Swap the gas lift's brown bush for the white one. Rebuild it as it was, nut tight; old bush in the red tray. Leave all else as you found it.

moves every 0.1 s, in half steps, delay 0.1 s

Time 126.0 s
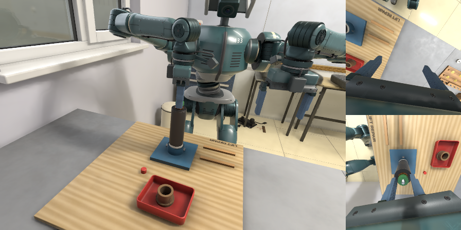C527 R509563392500600500501500400036e453510442 L581562377501600500600499491110e642516419

R500502500502386499500
R500500500502386499500e499508498
R500500500500386500500
R500500500500386500500
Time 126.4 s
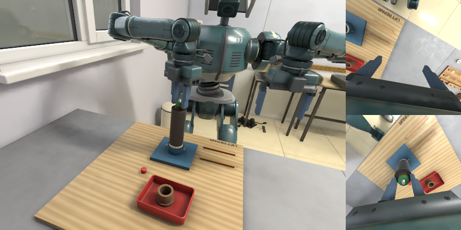C527 R509564392500600500575500433036e453513442 L581562377501600500600499491110e642516419

R500500500500386500500
R500500500500388500500e501508497
R500500500500400500500
R500500500500424500464
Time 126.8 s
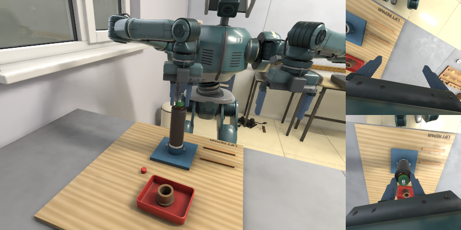C527 R509564392500600500598500519036e452516441 L581562377501600500600499491110e642516419

R500500500500484500500
R500500500500544500500
R499500498500586500500e503488501
R499500498500606500500
